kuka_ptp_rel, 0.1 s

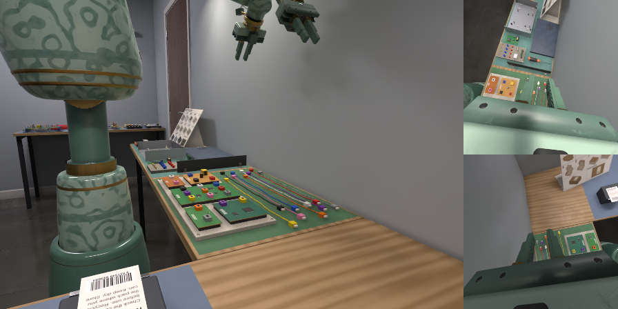R joints 100 1 -131 50 -122 114 95, 564 -212 1292, 0 -64 -77, -100 -1 0, 25. L joints 101 -5 -131 51 -120 118 99, 543 155 1292, 1 64 -77, 100 0 1, 25. Torso joints 630. Base. Camera 48 -824 1121, 41 89 -20, 91 -42 1

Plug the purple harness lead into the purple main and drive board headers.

R: PTP_REL {A1 -0.54, A2 -0.24, A3 -0.06, A4 -0.56, A5 0.01, A6 -0.33, A7 0.15}
L: PTP_REL {A1 -0.43, A2 0.10, A3 0.40, A4 -0.04, A5 -0.62, A6 0.08, A7 0.15}
SET_torso({t1 -6.3})
